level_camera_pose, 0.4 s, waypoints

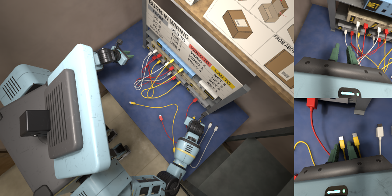R 303 1148 188, 21 90 38, 89 -1 -46, 26. L -101 981 564, 54 70 47, 65 1 -76, 24. Base. Camera 1166, 0 96 28, 100 0 0
R576787297521590538589499454026 L475745391554570547565501424024 B500500500

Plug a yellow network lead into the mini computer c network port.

R576788297521590538589499454000
